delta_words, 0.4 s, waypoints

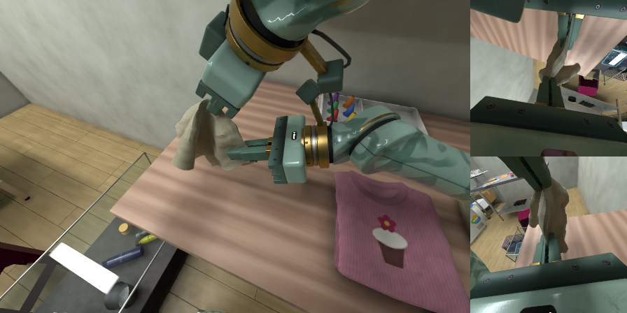R 1 254 224, -90 36 23, 25 1 97, 3. L -28 166 242, -40 83 39, -44 21 -88, 3. Base. Head 8 50. Camera 396, 0 77 64, 100 0 0

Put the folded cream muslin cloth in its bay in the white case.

R right 2 up 1 away 1 tipright 1 open 2 L left 1 tipnear 1 tipright 1 open 2 B500500500 E499500
